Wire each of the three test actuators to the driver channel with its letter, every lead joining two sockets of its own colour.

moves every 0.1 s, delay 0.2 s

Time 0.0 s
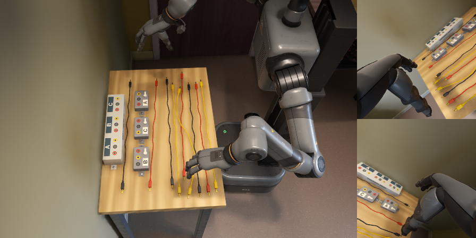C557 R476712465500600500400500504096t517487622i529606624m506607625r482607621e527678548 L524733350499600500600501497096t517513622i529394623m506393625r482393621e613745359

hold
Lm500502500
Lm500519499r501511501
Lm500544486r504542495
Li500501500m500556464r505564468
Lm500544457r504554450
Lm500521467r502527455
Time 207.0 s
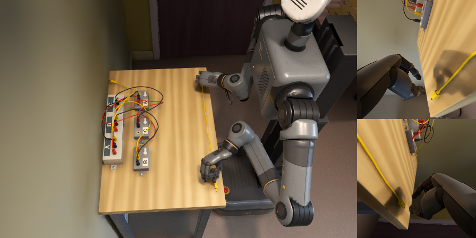C557 R530786487486570570402479501007t517530623i525563625m506544575r487540566e599755533 L533785360495571430596522515006t517470624i525437625m506456575r487460567e590735316

L502501500
hold
L500500500
R500501500 L500501500
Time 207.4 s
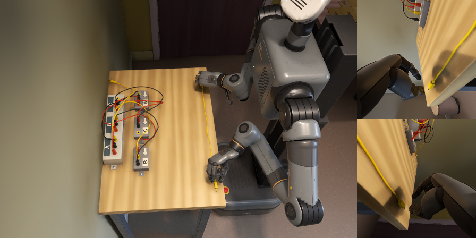C557 R529786487486570570402480501007t517530623i525563625m506544575r487540566e599755533 L538786361495571430596522515006t517470624i525438625m506456575r487460567e597736317

R501506500 L500505500
R501512500500499500500e509500497 L501511501500499500500e506508506
R501515500e514501495 L501515501e512512509
R502516500e510500496 L501516500500499500500e514511509
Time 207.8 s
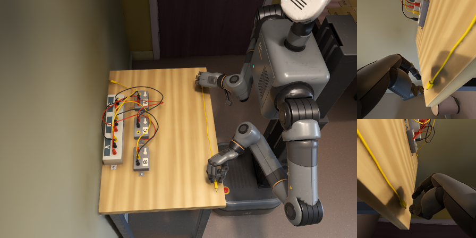C557 R529788487486570570402480501007t517530623i525563625m506544575r487540566e599755533 L538787361495571430596522515006t517470624i525438625m506456575r487460567e597736317

R501513500e504500498 L500513500e512508507
R500509500 L500509500e508505505
Le504502502
R500502500
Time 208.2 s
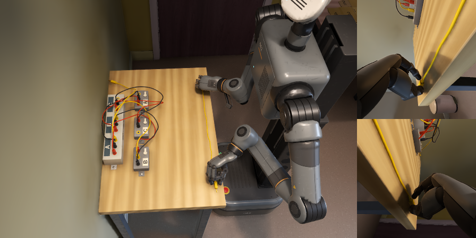C557 R530794487485570570402479500006t516531623i525563625m506544575r487540566e603755531 L538793361496571429596522517006t516469623i525438625m506456575r487460567e603741322

L499502499
Rt501501500i500499500 Lt501499500i500503500
Rt501503500i499496500 Lt501496500i499505500
hold
Rt502504500i500496500 Li499506500
Rt501503500i500495500 Lt501496500i500507499
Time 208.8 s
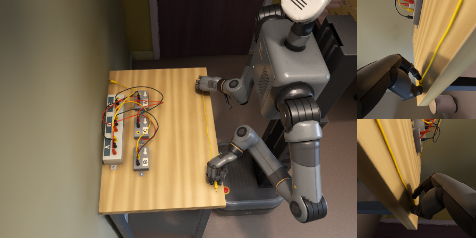C557 R530794487485570570402479500004t516532623i525562625m506544575r487540566e603755531 L538794361496571429596522517003t516467623i525439625m506456575r487460567e603742322

R500502501t501503501i500495500 Lt501499500i500504499
Rt501499500i500498499 Lt501493498i499509496m500500498r500500498
Rt501505498i500494497m500500499r500500499 Lt502488496i499514494m500500497r500500497
Rt501510496i499489495m500500497r500500497 Lt502487495i499516493
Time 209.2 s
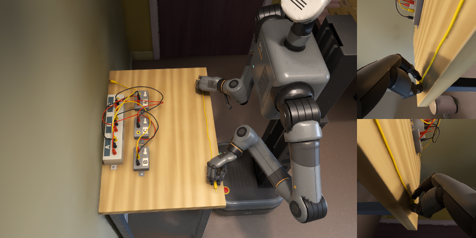C557 R530794487485570570402479500001t516535624i525559626m506544575r487540566e603755531 L538793361496571429596523517000t516465624i525441626m506456575r487460567e603742322

Rt502514495i499485494 Lt502487496m500500497r500500497
Rt502512496m500500497r500500497 Lm500500497r500500497
Rt503510497m500500497r500500497 Li499515494m500500497r500500497
Rm500500497 Lt504488496m500500497r500500497
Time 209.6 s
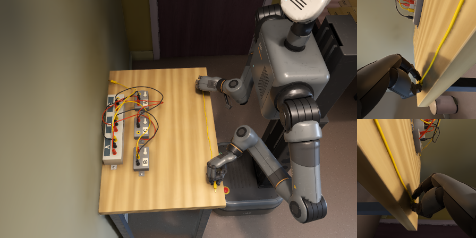C557 R529794487485570570402479500000t516537622i525559625m506544572r487541564e603755531 L538794361496571429596523517000t515463623i524442625m506456572r487460563e603742322

Rm500500497r500500497
Rm500500497r500500497 Lm500500497r500500497
L501501500
R499499500499500499500t503512496i499485494m500500497r500501497 L496499500t504487496i498516494m500500497r500499498e504502503
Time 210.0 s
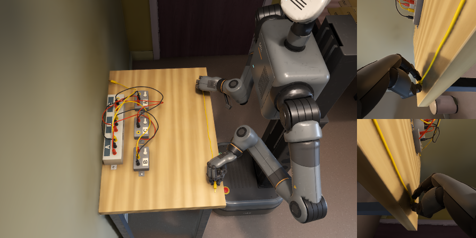C557 R530794487485570570402479500000t516537622i525559625m506544569r487541561e603755531 L538794361496571429596523517000t515463623i524442625m506456568r487460560e603742322

R496495500498500499500 L488496501502500500500e508505506
R490489499497500500500t503510497i499488496m500500497 L478489502504500501500t504489496i499513495m500500497r500499499e507509509
R483484498495500500500t503505499i499492498r500501499 L469484503505500501500t504493498i499508497m500499498r500499499e499510508
R474480497493500500500t503504499i500494498 L463480505506500502500t504494499i499507498r500499499
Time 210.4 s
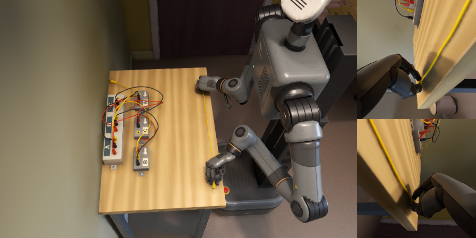C557 R528793487485571569402479500000t515537622i524558624m506544565r487541557e602755531 L534792361496572431596522517000t515464623i524443625m506456565r487459558e605744324

R466477496492500500500 L459476508508499503500r500499499
R460474495491500500500 L459473512509499504500t503493498r500499500
R457471493490500500500 L462471515510499504500m500500501
R459468492488501500500e467512484 L465468517512499505500e473511512
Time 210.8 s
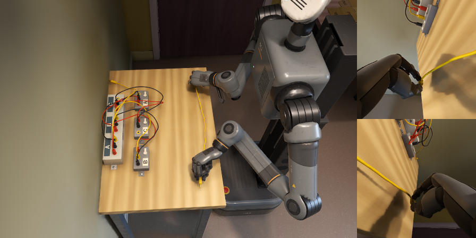C557 R518785485486577562402480503000t516535623i524558625m506544564r486542557e597758529 L520784363494578437595523520000t516465624i524443625m506455563r487458557e600748327

R462465492487501501500t502508498i499493498 L468466518514499505500e472510513
R467464492485501501500t502506498i500495498 L472465520515498505500e472512517
R472464492484501500500 L475464523515497506500
R478465492484501500500 L480465525516497506500e478517531
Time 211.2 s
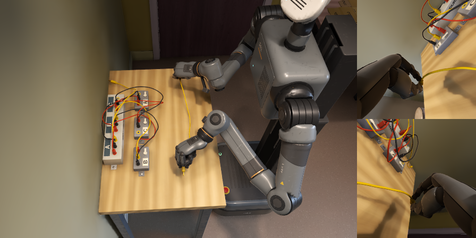C557 R500772481487587548402481507000t516535623i524558624m506544564r486542557e583763522 L504771371490587452593525526000t516465623i524443625m506455564r486457557e588753332

R483468492484502500500 L485468525517497506500e486522543
R486470492483502500500 L489470525517496506500e486519543
R486473491483502500500 L492473525517495505500e483511535
R481477491483503500500 L494477525517495505500
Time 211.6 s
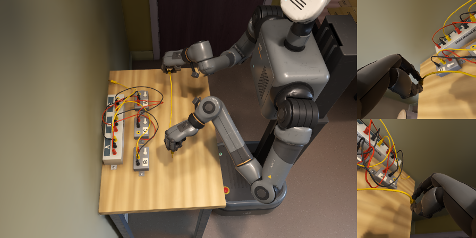C557 R489755475489597522402486515000t516536623i525558624m506544564r486542557e569766508 L494754384482596477589525538000t516465623i524443625m506455564r486457557e576763351

R474482491484503500500 L494482525516495505500
R465488491484502500500e471492491 L490488525516495504500
R457492491484502500500i500493498e468487505 L484493524516495504500
R451496492485503500500e469485504 L475497524515495503500e488499522
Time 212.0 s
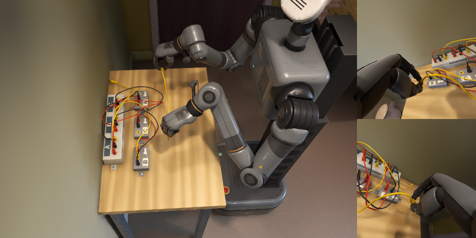C557 R479746470490599497403491522000t516536623i525558624m506544564r486542557e558765499 L490745395476597500584521551000t516465623i524443625m506455564r486457557e569765364

R448499491485503500500t502508498i499492498e472486497 L468499523515494503500t502492498i499508497e480493509
R447502491485503499500t502510498i499490497e473484500 L463502520516494503500e475489497
R448503491485503499500t502511497i499489496e475485499 L460504518516494503500t502490497i499509496m500500499e476488495
R453506494484504500500t503513496i499488495e481488493 L463509515516494502500t503489497i499510496e484492498
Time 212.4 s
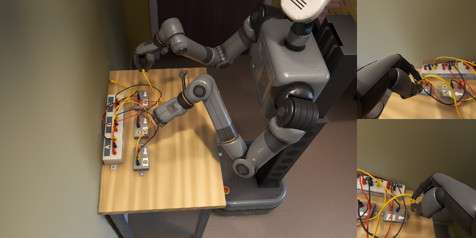C557 R457745465492596474404499527000t516536623i524558625m506544564r486542557e544758499 L478743407470593521578512562000t516465623i524443625m506455564r486457557e561763368

R460510496484504500500t503514495i499486494e487491497 L468515512516493502500t503487496i499512495r500500499e493496498
R468514498484504499500t504514495r500501500e493494504 L476520507517493502500t504486495i499513495e502500496
R476518500483504499500e498498502 L482526502517493501500t504484495i499515494e510504494
R484524501485504499500 L488532499515493501500t504485495e515506492
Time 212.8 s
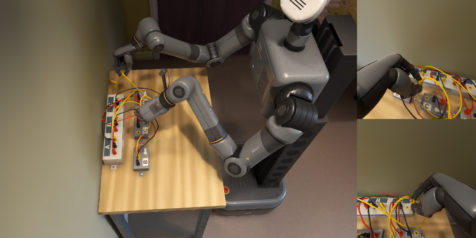C557 R438747461493588452405509530000t515536623i524557624m506544564r486542557e537753498 L462748413464585539571497570000t515465623i524443625m506455563r486457557e557761368

R490530501488503499500 L493536498513494501500e519508494
R495534501491502499500t504511497i499489496m500501499e511507507 L498539498510496500500t504488496i499513495e522509497
R498536501494502499500t504510497i499491496e512507511 L500540499506497500500t504492498i499508497e521508499
R500534500t504508497i499492497e511507505 L502535500t504494499i499507498e517506499
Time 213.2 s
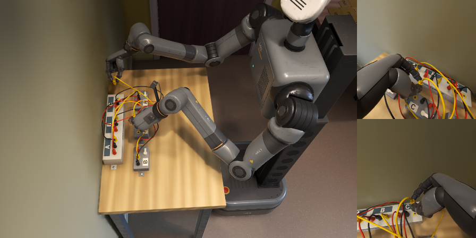C557 R431758460493576435407519531000t515536623i524557624m506544564r486543557e540755498 L457762414459574554565482574000t515464623i524443625m506455563r486457556e565764366

R501529498499501501500t504505498i500495498 L503529500r500500501e513504498
R500519497m500500501 L504519500t502493498i499508497m500500501
R500510497500500500500 L503511500i499509497
R500504498r500499500 L502505500
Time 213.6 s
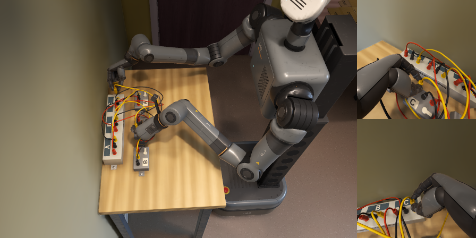C557 R431772460492573432407520532000t516536623i524558624m506545563r486543557e544758499 L457776414458572555564480575000t516465624i524443625m506455563r486457557e570766365

L501501500501500500500
R500500500
hold
hold
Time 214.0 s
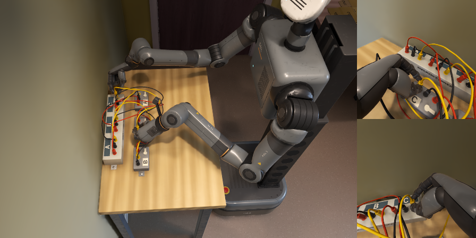C557 R431773459493573432407520532000t517535623i525558624m506545564r486542557e544758499 L458778414458572556564479574000t515465623i524443625m506455564r486457557e571766365

R501502500 L499502500501500501500
R501504500501500500500 L499504500502500501500
R500504499 L500505499
R500504499 L501505499
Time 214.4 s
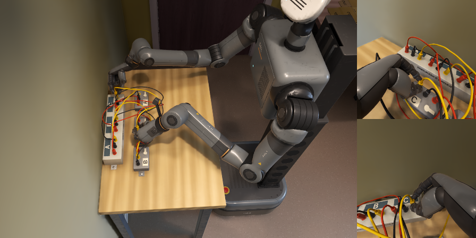C557 R431774459493573432407520532000t517535623i525558624m506545564r486542557e544758499 L458779414458571557564479574000t515465623i524443625m506455564r486457557e572766365

R500505500 L500505500
R501505500 L500505500
hold
R500502500t501507498 Lt502491498i499509497
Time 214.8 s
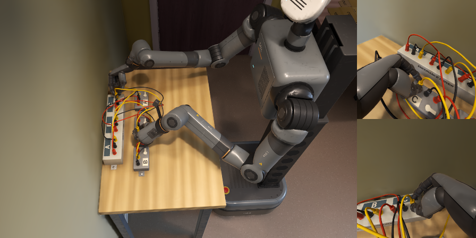C557 R431776459493574433407520532000t517535623i525558624m506545564r486542557e544758499 L458781414458570557564479574000t515465623i524443625m506455564r486457557e573766365

Rt501508498i499492498 Lt502490497i499510496
Rt501510497i499491497 Lt503488497i499512496m500500499
Rt502511497i499489496 Lt503486496i499513495r500500499
Rt503515495i499485494 Lt504482494i499517493
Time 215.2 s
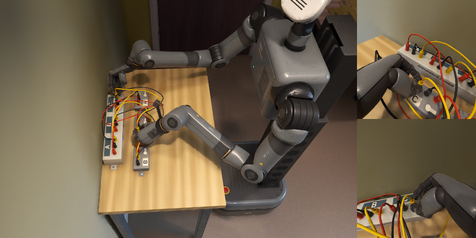C557 R431776459492573433407520532000t516536623i524558625m506545564r486542557e545758499 L458781413457570557564479574000t515465623i524444625m506455564r486457557e573766365

R499504500500496499500t505524490i498477489 L498504499500504500500t505473489i498526486r500500501
R498506500500492499500t505527488i498475487 L496506499500508500500t506471487i498529484r500500501
R497509500500491500500i498475487 L495509499500509499500t506471487
R496512499500493500500i498475487 L494512498500507499500r500500499
